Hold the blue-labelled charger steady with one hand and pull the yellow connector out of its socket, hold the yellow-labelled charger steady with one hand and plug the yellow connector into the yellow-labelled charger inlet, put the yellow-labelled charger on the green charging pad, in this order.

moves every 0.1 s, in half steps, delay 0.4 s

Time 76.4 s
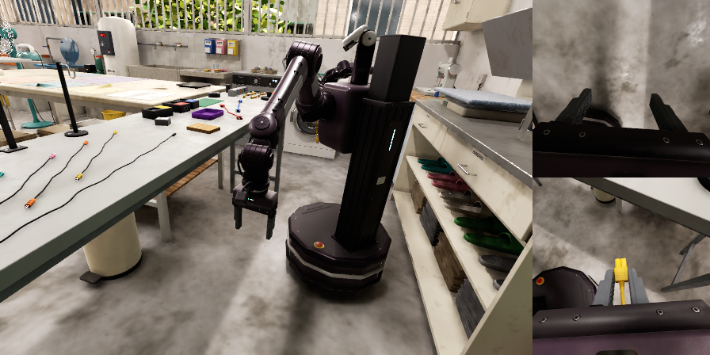C525 R559561629438577481471500596019e678501627 L495608399500600500409500542084e527498463

R503460500e500460500 L502458499e500460500
R502460499e500460500 L500460500e499460498
R502460499e500458500 L503462500e499460498
R502458499e500458500 L503458500e500458500
R502456499e500458500 L503456500e500458500
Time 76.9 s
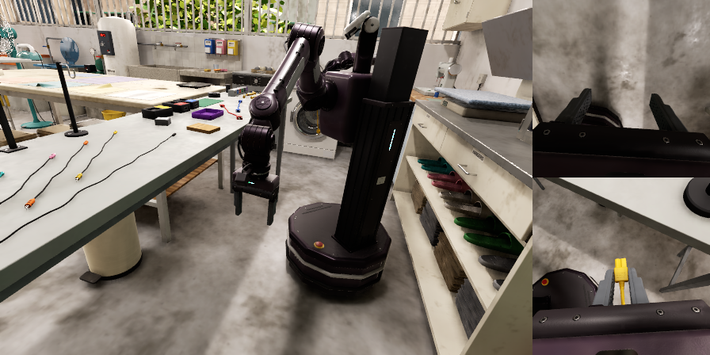C525 R559550629438577481471500596019e678490627 L495596399500600500409500542084e527487463

R503456500e500458500 L502454499e500458500
R503458500e500458500 L502458499e500460500
R503460500e500460500 L500460500e499462498
R502458499e500460500 L501460502e500460500
R502460499e500460500 L502460499e500460500
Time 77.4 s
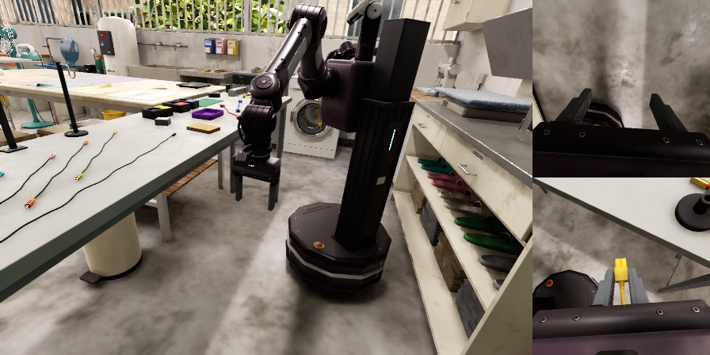C525 R559539629438577481471500596019e678479627 L495585399500600500409500542084e527475463

R503460500e500458500 L502458499e500460500
R503458500e500458500 L503458500e500460500
R503456500e500458500 L503458500e500460500
R502458499e500458500 L502458499e500460500
R502458499e500458500 L502456499e500460500
